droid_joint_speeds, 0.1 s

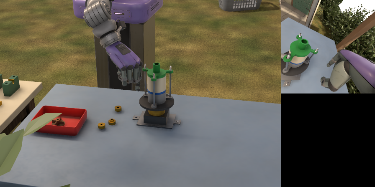R joints -23 88 152 29 -64 -53, 659 354 978, -1 0 -100, 37 93 0, 18, tips 15 21 122, 15 74 123, 7 36 87, -8 31 78, -19 32 71. Torso joints 702. Base. Camera 1735 777 1561, -83 -30 -47, -33 94 -2

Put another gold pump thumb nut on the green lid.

[0.16, -0.25, -0.073, -0.21, 0.48, 0.52, 0.80, 0.000, 0.000, 0.000, 0.000, 0.000, 0.000, 0.000, 0.000, 0.000, 0.000, 0.000, 0.000, 0.000, 0.000, 0.000, 0.000, 0.000, 0.000, 0.00]
